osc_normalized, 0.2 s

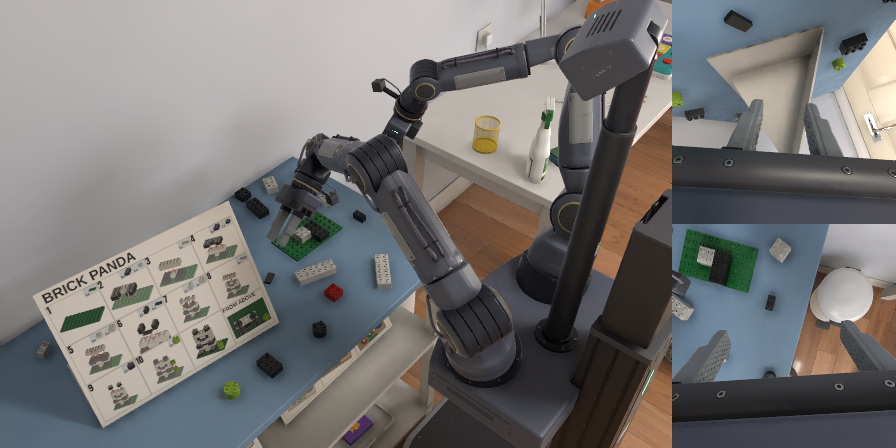R 509 -83 219, 36 13 -92, 33 -95 -1, 110. L 556 241 132, -7 81 -58, -91 18 37, 40. Base. Camera -312 936 1193, 51 -52 -68, -73 -68 -3

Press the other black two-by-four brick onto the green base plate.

[0.000, 0.000, 0.000, 0.000, 0.000, 0.000, -0.99, -0.055, 0.122, 0.059, 0.242, 0.071, -0.091, 0.27, 0.000, 0.000, 0.000]
